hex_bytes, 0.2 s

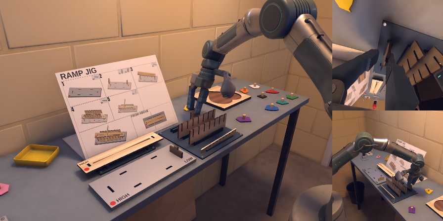R 131 450 975, -25 94 -24, 68 -1 -74, 23. Camera 505, 1 42 91, 100 -1 0

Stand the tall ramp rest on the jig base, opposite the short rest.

81F7F6843800800800BE8
